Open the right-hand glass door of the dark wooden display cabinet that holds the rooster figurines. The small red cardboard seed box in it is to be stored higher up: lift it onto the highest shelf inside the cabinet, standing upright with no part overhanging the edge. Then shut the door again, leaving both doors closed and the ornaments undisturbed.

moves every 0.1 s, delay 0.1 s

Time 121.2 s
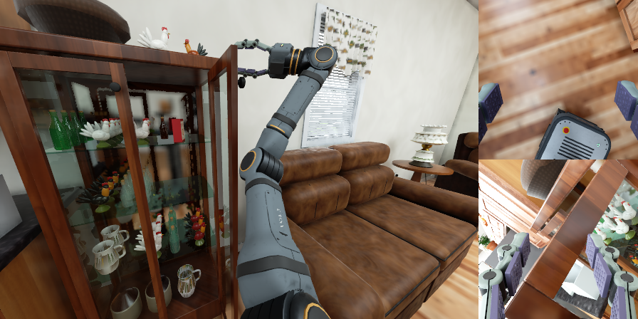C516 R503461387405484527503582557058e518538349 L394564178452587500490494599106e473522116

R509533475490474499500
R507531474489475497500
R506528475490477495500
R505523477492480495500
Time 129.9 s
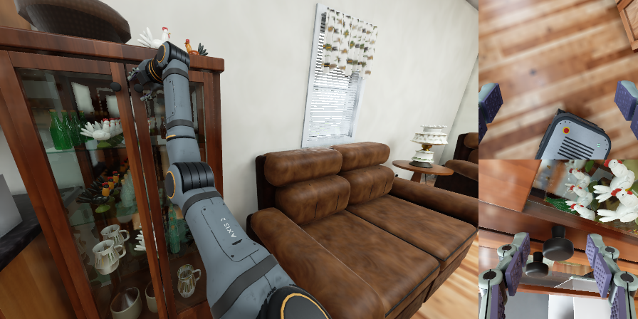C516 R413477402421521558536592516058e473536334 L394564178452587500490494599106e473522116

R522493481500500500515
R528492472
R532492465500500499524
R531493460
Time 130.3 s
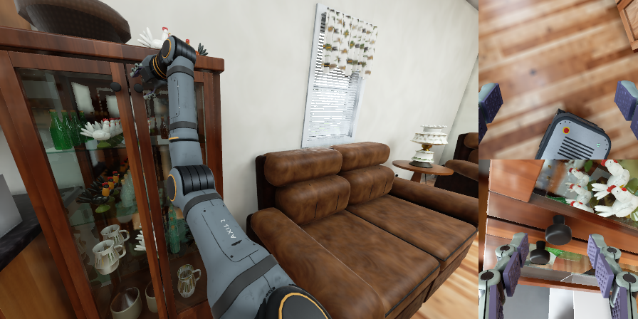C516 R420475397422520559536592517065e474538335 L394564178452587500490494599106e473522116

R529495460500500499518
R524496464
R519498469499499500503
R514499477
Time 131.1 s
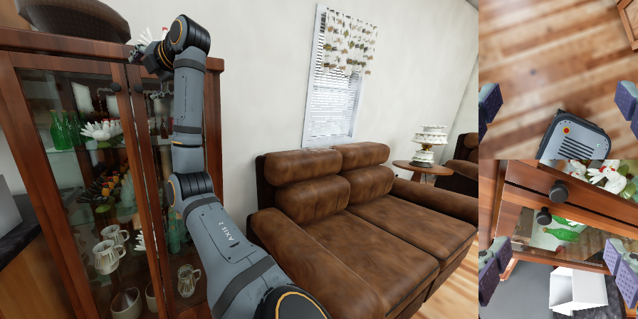C516 R431474380421521558536592516090e472542336 L394564178452587500490494599106e473522116

hold
hold
hold
hold
R502499500
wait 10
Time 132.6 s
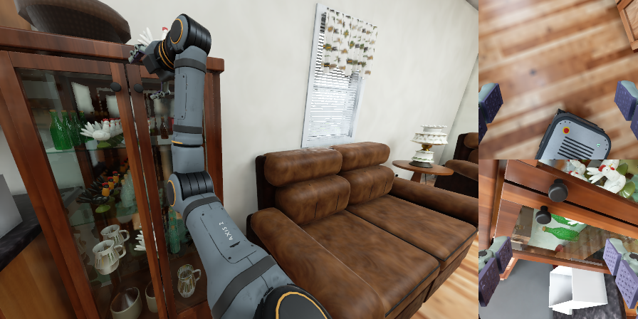C516 R431474380421521558536592516090e473542336 L394564178451587500490494599106e473522116

hold
hold
hold
hold
hold
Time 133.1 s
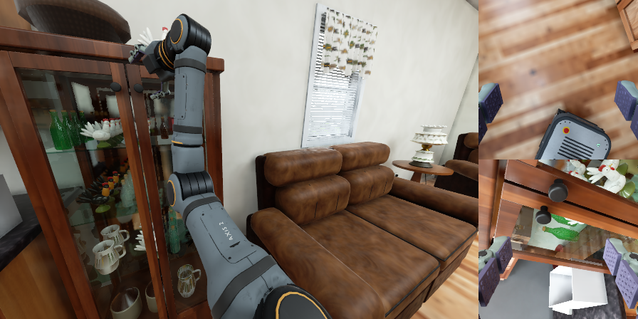C516 R431474380421521558536592516090e473542336 L394564178451587500490494599106e473522116

hold
hold
hold
hold
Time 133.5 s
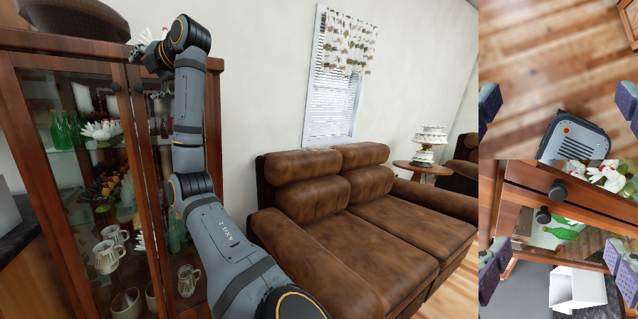C516 R431474380421521558536592516090e473542336 L394564178451587500490494599106e473522116

done
